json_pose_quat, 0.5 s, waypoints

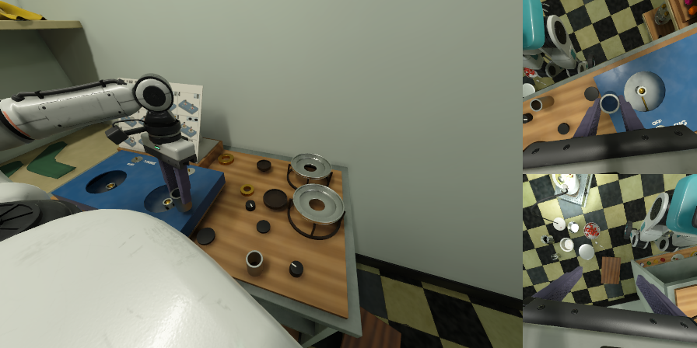R 220 -381 211, 0 0 -100, 0 100 0, 128. L 237 433 158, -14 -2 -99, -14 99 0, 41. Base. Head 40 41. Camera 134 54 518, 57 48 -66, 64 -76 0
{"right": {"position": [0.220, -0.381, 0.211], "rotation": [0.000, 0.000, -1.000, -0.001], "gripper": 0.128}, "left": {"position": [0.237, 0.433, 0.158], "rotation": [0.073, 0.070, -0.995, 0.007], "gripper": 0.041}, "base": [0.000, 0.000, 0.000], "head": [0.700, 0.720]}

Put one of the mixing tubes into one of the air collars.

{"left": {"position": [0.177, 0.615, 0.165], "rotation": [0.075, 0.069, -0.995, 0.004], "gripper": 0.031}}
